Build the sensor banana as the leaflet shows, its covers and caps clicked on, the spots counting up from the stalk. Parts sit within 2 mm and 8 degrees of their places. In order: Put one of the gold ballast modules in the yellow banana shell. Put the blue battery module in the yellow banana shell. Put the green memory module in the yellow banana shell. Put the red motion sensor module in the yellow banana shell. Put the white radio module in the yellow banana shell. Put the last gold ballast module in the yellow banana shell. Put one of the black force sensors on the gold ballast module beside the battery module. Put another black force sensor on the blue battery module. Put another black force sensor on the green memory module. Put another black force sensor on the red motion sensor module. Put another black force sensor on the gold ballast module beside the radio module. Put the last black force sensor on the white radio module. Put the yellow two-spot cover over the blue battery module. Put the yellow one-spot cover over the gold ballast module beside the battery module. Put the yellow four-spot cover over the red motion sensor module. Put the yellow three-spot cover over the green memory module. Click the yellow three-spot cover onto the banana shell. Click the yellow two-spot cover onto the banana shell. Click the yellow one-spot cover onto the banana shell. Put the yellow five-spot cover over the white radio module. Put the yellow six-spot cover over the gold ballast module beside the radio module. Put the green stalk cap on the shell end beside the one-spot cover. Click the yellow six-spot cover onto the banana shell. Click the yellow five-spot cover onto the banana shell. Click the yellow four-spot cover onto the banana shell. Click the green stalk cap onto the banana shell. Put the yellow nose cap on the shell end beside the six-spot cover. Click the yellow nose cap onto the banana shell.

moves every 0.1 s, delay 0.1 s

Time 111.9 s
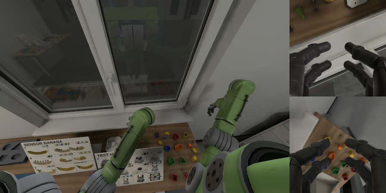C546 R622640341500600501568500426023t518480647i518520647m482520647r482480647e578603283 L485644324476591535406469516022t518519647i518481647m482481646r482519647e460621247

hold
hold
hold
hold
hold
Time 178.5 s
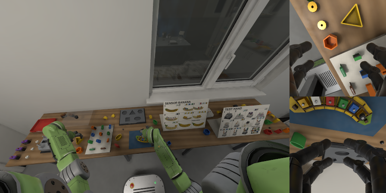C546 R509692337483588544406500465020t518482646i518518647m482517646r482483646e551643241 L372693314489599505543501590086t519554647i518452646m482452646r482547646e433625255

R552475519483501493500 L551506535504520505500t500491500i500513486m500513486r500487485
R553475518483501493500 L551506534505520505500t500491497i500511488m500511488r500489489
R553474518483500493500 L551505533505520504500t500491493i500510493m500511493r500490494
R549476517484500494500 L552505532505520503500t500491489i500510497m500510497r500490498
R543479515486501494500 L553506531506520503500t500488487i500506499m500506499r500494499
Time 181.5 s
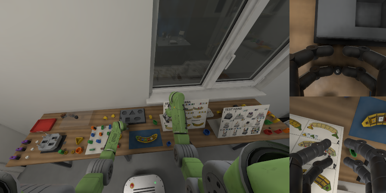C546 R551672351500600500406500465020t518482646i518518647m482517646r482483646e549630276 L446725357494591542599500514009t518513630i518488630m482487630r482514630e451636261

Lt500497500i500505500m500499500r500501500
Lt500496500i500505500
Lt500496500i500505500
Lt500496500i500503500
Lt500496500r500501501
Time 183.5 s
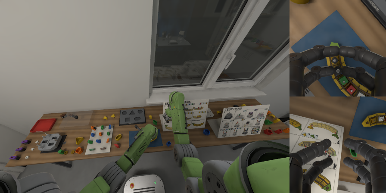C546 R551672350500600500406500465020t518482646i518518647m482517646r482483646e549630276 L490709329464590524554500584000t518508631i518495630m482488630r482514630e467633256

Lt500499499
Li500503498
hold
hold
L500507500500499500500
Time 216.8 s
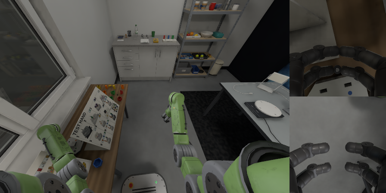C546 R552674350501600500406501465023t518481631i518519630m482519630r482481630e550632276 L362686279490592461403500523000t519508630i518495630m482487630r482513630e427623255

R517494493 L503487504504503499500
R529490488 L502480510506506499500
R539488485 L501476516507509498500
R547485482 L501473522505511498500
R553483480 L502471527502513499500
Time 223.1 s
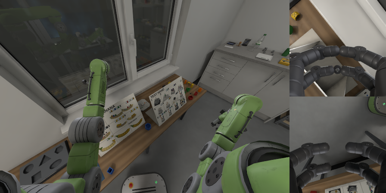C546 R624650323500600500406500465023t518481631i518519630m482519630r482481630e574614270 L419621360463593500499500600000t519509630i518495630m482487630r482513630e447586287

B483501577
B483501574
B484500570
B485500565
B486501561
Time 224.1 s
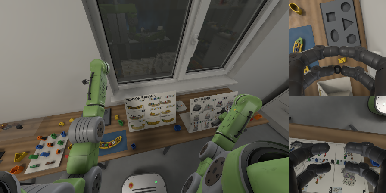C546 R624650323500600500406500465023t518481631i518519630m482519630r482481630e574614270 L419621361463593500499500600000t519508630i518495630m482487630r482513630e448586287

B495501524
B496500517
B497500510
hold
hold
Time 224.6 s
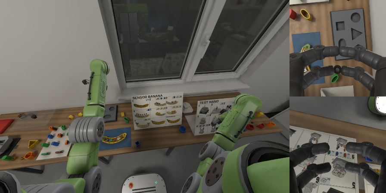C546 R624650323500600500406500465023t518481631i518519630m482519630r482481630e574614270 L419621361463593500499500600000t519508630i518495630m482487630r482513630e447586287

hold
hold
L499500498
hold
hold
L501506493
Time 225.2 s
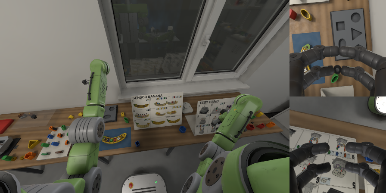C546 R624650323500600500406500465023t518481631i518519630m482519630r482481630e574614270 L419621360463593500499500600000t519508630i518495630m482487630r482513630e447586287

L503514487500500501500
L504522480500500502500
L506529473500499502500
L508537467500499503500
L509542463500499503500
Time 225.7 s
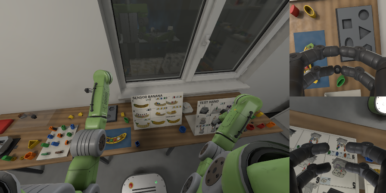C546 R624650323500600500406500465023t518481631i518519630m482519630r482481630e574614270 L422635349459591500498499600000t519508630i518495630m482487630r482513630e450598274

L509544462499499503500
L509544462499499503500
L509545462499499503500
L510545461499499503500
L509544462499499503500
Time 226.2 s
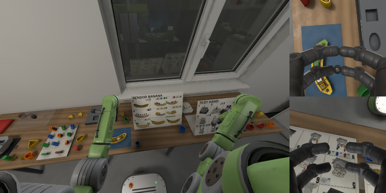C546 R624650323500600500406500465023t518481631i518519630m482519630r482481630e574614271 L428659329454589499497499600000t519508630i518495630m482487630r482513630e452614253

L509544463499499503500
L507541469500499502500
L505536478500499501500
L502528487500500501500
L501519494
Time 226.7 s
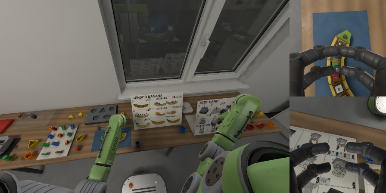C546 R624650323500600500406500465023t518481631i518519630m482519630r482481630e574614271 L431680315450587498496500600000t519508630i518495630m482487630r482513630e451623240

L500510498
hold
Lt500499499
hold
L499500499
L499506499
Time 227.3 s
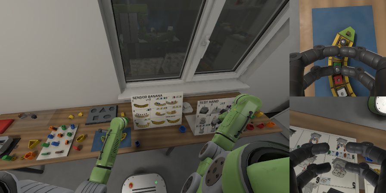C546 R624650323500600500406500465023t518481631i518519630m482519630r482481630e574614271 L431682314450587498496500600000t519509630i518495630m482487630r482513630e451624239

L500512499
L500514499
L499512499
L499507499t500502500i500498499m500501499r500499499
Lt500508501i500490500m500497500r500503500
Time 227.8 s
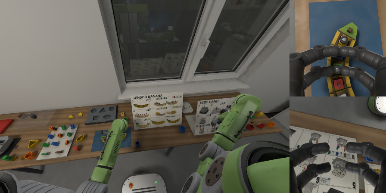C546 R624650323500600500406500465023t518481631i518519630m482519630r482481630e574614271 L431688314450587498496500600000t519509630i518495630m482487630r482513630e451626240

Lt500511501i500485500m500494500r500506500
Li500487501m500494501r500506501
hold
Lt500501500i500498500m500498500r500502500
hold
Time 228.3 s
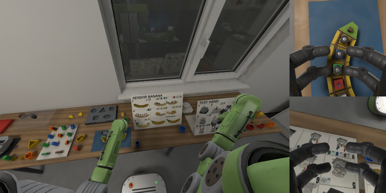C546 R624650323500600500406500465023t518481631i518519630m482519630r482481630e574614271 L431688314450587498496500600023t519520631i518481630m482481631r482519631e451626240

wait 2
L500491500500500501500t500498500
L503481502499501503500i500501500m500501500r500499500
L510473505499504506500
L519470509500508509500
L533473514501515514500m500501500r500499500
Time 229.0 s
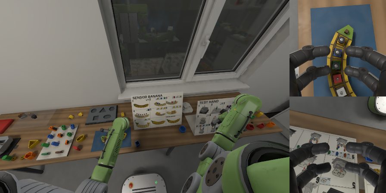C546 R624650323500600500406500465023t518481631i518519630m482519630r482481630e574614271 L435679316444583500500500600021t519518631i518481630m482481630r482519631e452622242

L546480516502521517500
L554486512504525517500
L557491505505527515500
L558494497505528512500
L558496491506529510500
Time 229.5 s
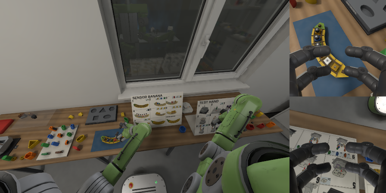C546 R624650323500600500406500465023t518481631i518519630m482519630r482481630e574614271 L461670323429563533542500591021t519518631i518482630m482482630r482518630e457622242

L557498486506529508500
L555499483505527506500
L548500482504523503500
L539501484504518502500e499501495
L527501487503513501500e500500497
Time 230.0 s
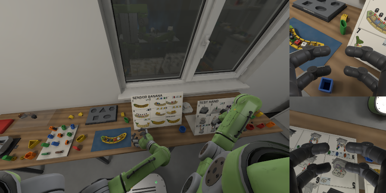C546 R624650323500600500406500465023t518481631i518519630m482519630r482481630e574614271 L491668317447549569580500560020t519518631i518482630m482482630r482518630e457624238

L518500491501509500500e499500498
L508500495500505500500e499501499
L502500498
hold
hold
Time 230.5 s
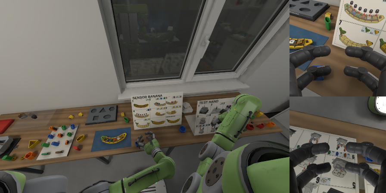C546 R624651323500600500406500465023t518481631i518519630m482519630r482481630e574614271 L499669314455547576586500551020t519518631i518482630m482482630r482518630e457625238

hold
B500498500
B500495500
B500491500
B501487500
B501483500
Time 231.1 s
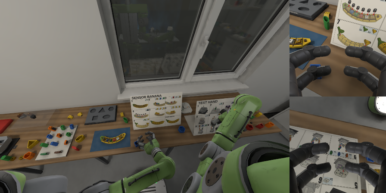C546 R624650323500600500406500465023t518481631i518519630m482519630r482481630e575614271 L499669314455547576586500551020t519518631i518482630m482482630r482518630e458625238

B501480500
B501477499
B501473499
B501470500
B501467500
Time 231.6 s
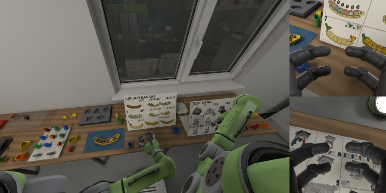C546 R624650323500600500406500465023t518481631i518519630m482519630r482481630e574614271 L499669314455547576586500551020t519518631i518482630m482482630r482518630e458625238

B501463499
B501460499
B501457500
B502455500
B502452499
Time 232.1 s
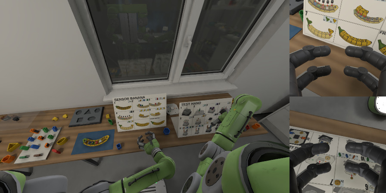C546 R624650323500600500406500465023t518481631i518519630m482519630r482481630e574614271 L499669314455547576586500551020t519518631i518482630m482482630r482518630e457625238

B502450499
B502448499
B502445500
B502444500
B502442499
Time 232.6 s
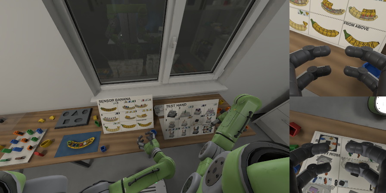C546 R624650323500600500406500465023t518481631i518519630m482519630r482481630e574614271 L499669314455547576586500551020t519518631i518482630m482482630r482518630e457625238

B502441499
B502439499
B502438499
B502437499
B502436499
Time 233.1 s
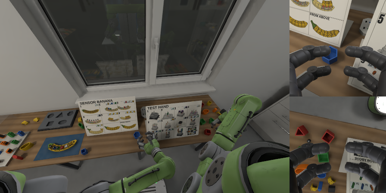C546 R624650323500600500406500465023t518481631i518519630m482519630r482481630e574614271 L499669314455547576586500551020t519518631i518482630m482482630r482518630e457625238

B503436499
B503436499
B502436499
B502436500
B502436500
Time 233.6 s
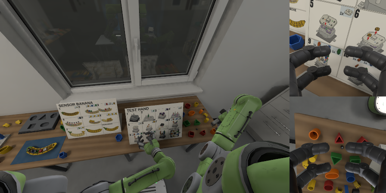C546 R624651323500600500406500465023t518481631i518519630m482519630r482481630e574614271 L499669314455547576586500551020t519518631i518482630m482482630r482518630e457625237

B502437499
B502437499
B502438499
B502440499
B502442499
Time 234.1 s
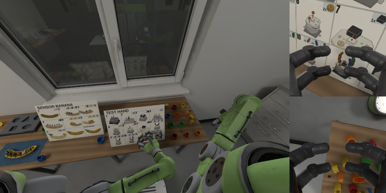C546 R624651323499600500406500465023t518481631i518519630m482519630r482481630e573614271 L498669314455547576586500551020t519518631i518482630m482482630r482518630e456625237

B502443499
B502445499
B502447500
B502448500
B502452499
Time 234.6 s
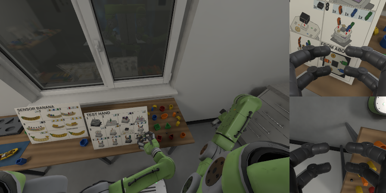C546 R624651323500600500406500465023t518481631i518519630m482519630r482481630e573614271 L498669314455547576586500551020t519518631i518482630m482482630r482518630e457625237

B502454499
B502457500
B501459500
B501462499
B501465499
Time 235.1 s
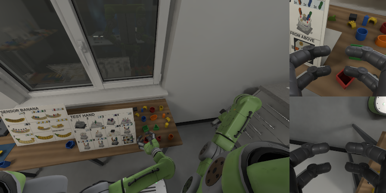C546 R624651323500600500406500465023t518481631i518519630m482519630r482481630e573614271 L498669314455547576586500551020t519518631i518482630m482482630r482518630e456625237

B501469500
B501472500
B501475499
B501479499
B501483500
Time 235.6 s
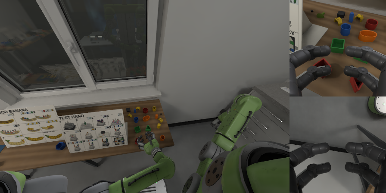C546 R623651323500600500406500465023t518481631i518519630m482519630r482481630e573614271 L498669314455547576586500551020t519518631i518482630m482482630r482518630e456625237

B501486500
B500489500
B500493500
hold
hold
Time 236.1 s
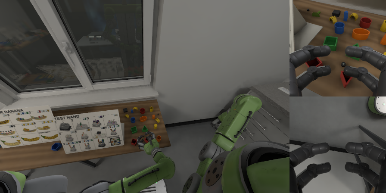C546 R623651323499600500406500465023t518481631i518519630m482519630r482481630e573614271 L498669314455547576586500551020t519518631i518482630m482482630r482518630e456625237

hold
L498505503501500500500
L499510507502499501500
L498515512503499502500
L497519515504499502500
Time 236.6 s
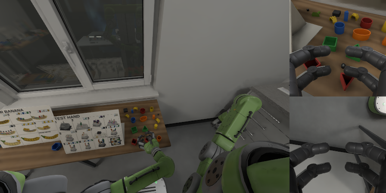C546 R624651323500600500406500465023t518481631i518519630m482519630r482481630e574614271 L498673317453544576585500552020t519518631i518482630m482482630r482518630e459626239

L496521515504499502500
L496520515503500501500
L496519514503500501500
L497517511
L497515508502501501500
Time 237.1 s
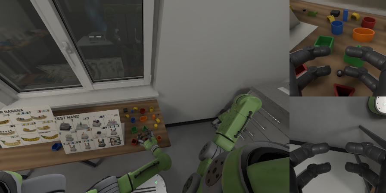C546 R624650323500600500406500465023t518481631i518519630m482519630r482481630e574614271 L496684326450538578584500554020t519518631i518482630m482482630r482518630e465631243

L497514506502501501500
L498513504
L498512502501500500500
L498510502
L498508501501500500500
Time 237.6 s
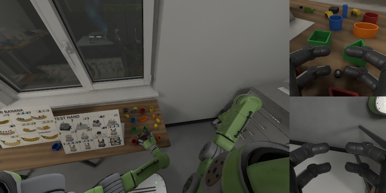C546 R624651323500600500406500465023t518481631i518519630m482519630r482481630e574614271 L495691328450535579585500553020t519518631i518482630m482482630r482518630e467633245

hold
hold
hold
L499500499t500498500i500502500m500503500r500497500
Lt500495500i500505500m500505500r500495500
Lr500495500
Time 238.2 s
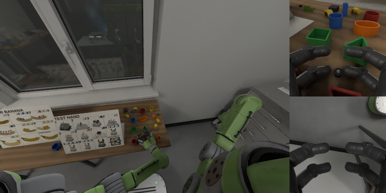C546 R624651323500600500406500465023t518481631i518519630m482519630r482481630e574614271 L495692328450535579585500553018t519517631i518482630m482483630r482517631e468633245

Lt500496500i500505500m500505500r500495500
Lt500497500i500505500m500505500r500495500
Lt500497500i500505500m500499500r500500499
Lt500496499i500505500m500499499r500501499
Lt500496499i500505500
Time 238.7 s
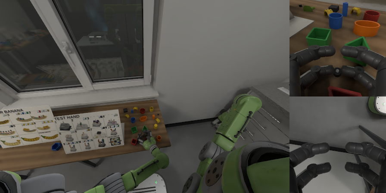C546 R624651323500600500406500465023t518481631i518519630m482519630r482481630e574614271 L495692328450535579585500553005t519511631i518490630m482486631r482513631e468633245

Lt500496500i500505500
Lt500497500
Lt500499500i500501500
Lt500500499i500503498m500503499r500497499
hold
Lt500499499i500504498m500504499r500496499
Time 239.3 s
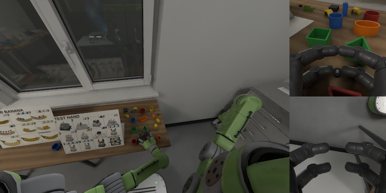C546 R624651323500600500406500465023t518481631i518519630m482519630r482481630e574614271 L495692328450535579585500553000t519508630i518495630m482487630r482513630e468633245

hold
Lt500498499
hold
hold
hold
hold
L500500500
hold
hold
hold
hold
hold
hold
hold
hold
hold
hold
hold
Lt500499499i500502498
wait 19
Li500503499
hold
hold
Lt500498499
Lt500499499
Li500502498
hold
hold
Li500502499
L499499499500501500500
L500500499498502499500
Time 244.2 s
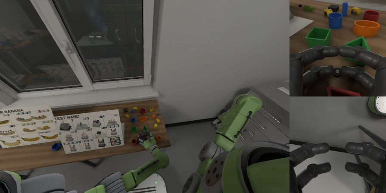C546 R624651323500600500406500465023t518481631i518519630m482519630r482481630e574614271 L495692329451535580585500553000t519508630i518495630m482487630r482513630e468633245

L502500498495503497500
L503499498493504495500t500498500i500503499
L503500498492505495500
L503500498491505495500
L503500499491506495500
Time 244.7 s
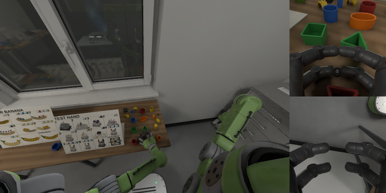C546 R624650323500600500406500465023t518481631i518519630m482519630r482481630e574614271 L497693328460549577589500546000t519508631i518495630m482487631r482513631e462632242

L504501499491506495500t500499499
L504501499491505496500i500502499
L504500499491505496500
L504501499492505496500i500502498
L504500500493504497500
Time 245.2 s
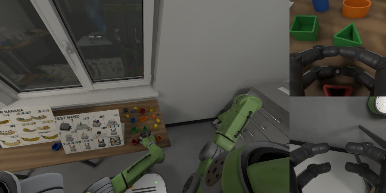C546 R624651323500600500406500465023t518481631i518519630m482519630r482481630e574614271 L500694328472565571593499537000t519508630i518495630m482487630r482513630e458630240

L502500500495503498500t500499499
L501500500t500503500i500497500m500500499r500500499
Lt500508501i500491501m500497500r500503500
Lt500509501i500488501m500495500r500505500
Lt500507500r500505500
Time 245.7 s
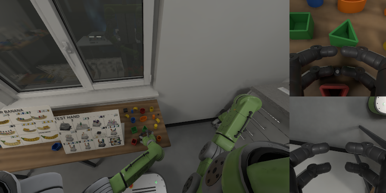C546 R624651323500600500406500465023t518481631i518519630m482519630r482481630e574614271 L501694328475568569594500534011t519515631i518487631m482485630r482515630e458630240

Lr500503500
hold
hold
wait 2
L499500499496501499500
L499500499492501497500
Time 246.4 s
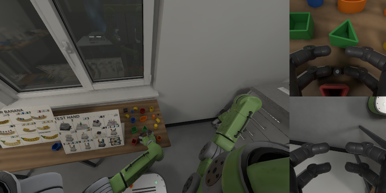C546 R624651323500600500406500465023t518481631i518519630m482519630r482481630e574614271 L501694328476570567594500534020t519518630i518482631m482482630r482518630e458629240

L499500499489501496500
L499501499487502496500
L499501500489502497500
L499500500492501497500t500496500i500503499m500503500r500498500
L500500499495501498500t500494500i500505499m500505500r500495500
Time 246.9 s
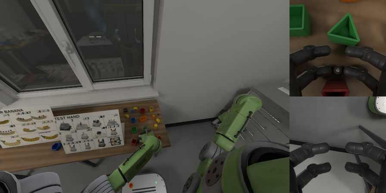C546 R624651323500600500406500465023t518481631i518519630m482519630r482481630e574614271 L502695327483583553595500531019t519517630i518483631m482483630r482518630e458627242

L500501499i500505500
Lt500497500i500505500m500505500r500495500
Lt500497500i500505500m500505500r500495500
Li500505500m500499500r500501500
Lt500497500i500505500m500499500r500501500
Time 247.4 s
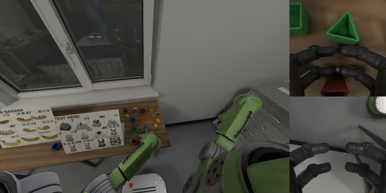C546 R624651323500600500406500465023t518481631i518519630m482519630r482481630e574614271 L502695328483584551595500531004t519511630i518490631m482487631r482513631e458627243

Lt500496500i500505500
Lt500496500i500504500
Lt500496500
Lt500500499i500502499m500501500r500499500
L499500499t500500498i500504497m500503499r500497499
L499497499
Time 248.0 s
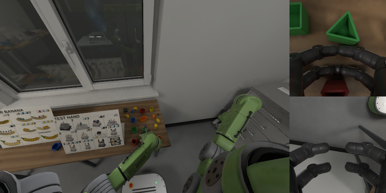C546 R624651323500600500406500465023t518481631i518519630m482519630r482481630e574614271 L502695327483584551595500531000t519508631i518494631m482487630r482514630e458627242

L499493499t500498499i500504498m500504499r500496499
L499489499m500503499
L499487499r500497499
L500483499
L500482498
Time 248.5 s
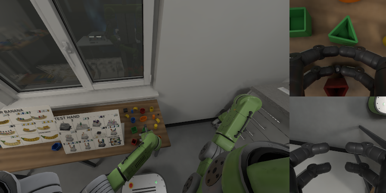C546 R624650323500600500406500465023t518481631i518519630m482519630r482481630e574614271 L502691327484584552595500531000t519508630i518495630m482487630r482513630e457626242

L500484498
L499489499
L499494499
L499498499
hold
